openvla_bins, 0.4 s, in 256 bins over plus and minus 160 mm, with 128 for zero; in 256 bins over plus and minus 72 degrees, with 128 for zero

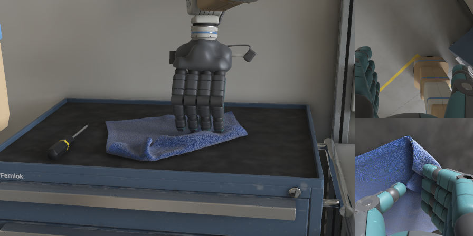R 57 2 1141, -1 99 12, -24 12 -96, 32, tips 0 -30 180, 43 28 183, 14 28 183, -14 28 183, -43 28 183. L -924 42 924, 3 95 32, 82 -20 53, 156, tips 0 97 180, 43 -93 183, 14 -93 183, -14 -93 183, -43 -93 183. Camera 407, -3 -95 -32

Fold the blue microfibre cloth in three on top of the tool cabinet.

127 134 119 128 128 128 53 128 128 128 128 129 128 128 128 128 128 128 128 128 129 128 128 128 128 128 128 128 255 128 128 128 128 128 128 128 128 128 128 128 128 128 128 128
